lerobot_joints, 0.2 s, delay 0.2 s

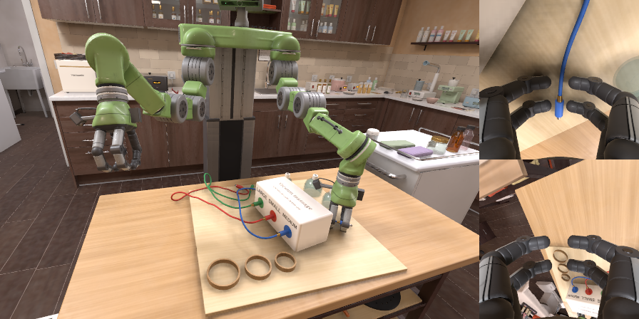R joints 31 36 54 40 140 140 -64, 634 -464 226, 40 2 -92, -89 24 -38, 21, tips 19 -18 130, 18 18 130, -18 18 131, -18 -18 131. L joints -8 56 25 7 33 -106 1, 692 111 7, 0 0 -100, -76 65 0, 20, tips 19 19 130, 18 -18 130, -18 -18 130, -18 18 130. Torso joints 667. Base. Camera 1151 -380 479, -86 31 -41, 32 95 5
{"right_j1.pos": 31.0, "right_j2.pos": 35.7, "right_j3.pos": 54.1, "right_j4.pos": 39.6, "right_j5.pos": 139.7, "right_j6.pos": 140.0, "right_j7.pos": -64.5, "right_grip.pos": 16, "right_thumb_x.pos": 18.7, "right_thumb_y.pos": -18.2, "right_thumb_z.pos": 130.2, "right_index_x.pos": 18.4, "right_index_y.pos": 18.4, "right_index_z.pos": 130.3, "right_middle_x.pos": -18.4, "right_middle_y.pos": 18.1, "right_middle_z.pos": 130.6, "right_ring_x.pos": -18.4, "right_ring_y.pos": -18.0, "right_ring_z.pos": 130.6, "left_j1.pos": -8.0, "left_j2.pos": 56.1, "left_j3.pos": 24.8, "left_j4.pos": 6.7, "left_j5.pos": 33.4, "left_j6.pos": -106.0, "left_j7.pos": 0.8, "left_grip.pos": 16, "left_thumb_x.pos": 18.6, "left_thumb_y.pos": 18.5, "left_thumb_z.pos": 130.3, "left_index_x.pos": 18.4, "left_index_y.pos": -17.7, "left_index_z.pos": 130.3, "left_middle_x.pos": -18.4, "left_middle_y.pos": -17.8, "left_middle_z.pos": 130.4, "left_ring_x.pos": -18.4, "left_ring_y.pos": 18.0, "left_ring_z.pos": 130.4, "t1.pos": 667.5, "forward.pos": 0.0, "left.pos": 0.0, "turn_left.pos": 0.0}

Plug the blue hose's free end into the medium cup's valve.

{"right_j1.pos": 30.9, "right_j2.pos": 35.7, "right_j3.pos": 54.1, "right_j4.pos": 39.6, "right_j5.pos": 139.7, "right_j6.pos": 140.1, "right_j7.pos": -64.5, "right_grip.pos": 17, "right_thumb_x.pos": 18.4, "right_thumb_y.pos": -19.0, "right_thumb_z.pos": 130.6, "right_index_x.pos": 18.4, "right_index_y.pos": 18.7, "right_index_z.pos": 130.3, "right_middle_x.pos": -18.4, "right_middle_y.pos": 18.0, "right_middle_z.pos": 130.6, "right_ring_x.pos": -18.4, "right_ring_y.pos": -17.9, "right_ring_z.pos": 130.6, "left_j1.pos": -8.0, "left_j2.pos": 55.9, "left_j3.pos": 25.0, "left_j4.pos": 6.7, "left_j5.pos": 33.4, "left_j6.pos": -105.9, "left_j7.pos": 0.8, "left_grip.pos": 8, "left_thumb_x.pos": 18.6, "left_thumb_y.pos": 13.0, "left_thumb_z.pos": 130.2, "left_index_x.pos": 18.4, "left_index_y.pos": -12.7, "left_index_z.pos": 130.3, "left_middle_x.pos": -18.4, "left_middle_y.pos": -12.8, "left_middle_z.pos": 130.3, "left_ring_x.pos": -18.4, "left_ring_y.pos": 13.0, "left_ring_z.pos": 130.4, "t1.pos": 667.3, "forward.pos": 0.0, "left.pos": -0.2, "turn_left.pos": 0.0}
